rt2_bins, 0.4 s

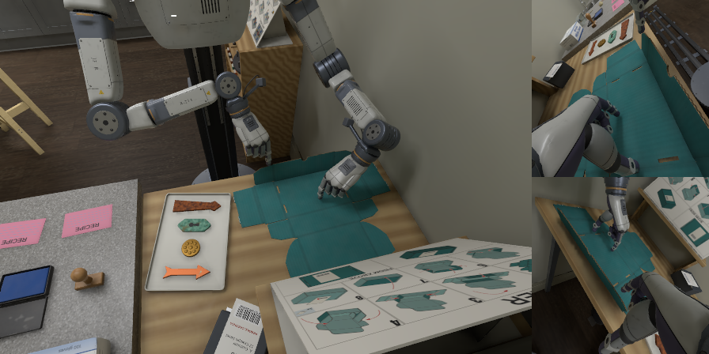R 336 110 86, 0 0 -100, 89 46 0, 63, tips 15 -8 124, 15 98 126, 6 44 74, -10 40 65, -21 39 59. L 482 316 27, -2 5 -100, -30 95 5, 55, tips 15 1 125, 15 -95 126, 6 -43 73, -10 -41 65, -21 -40 58. Base. Camera 899 -7 747, -57 15 -81, 23 97 2

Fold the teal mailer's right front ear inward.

0 118 119 131 128 128 128 86 128 128 128 128 129 128 128 128 128 128 128 129 127 128 128 88 123 125 128 127 110 103 129 129 128 128 127 128 128 128 128 128 128 128 128 128 128 128 128 128
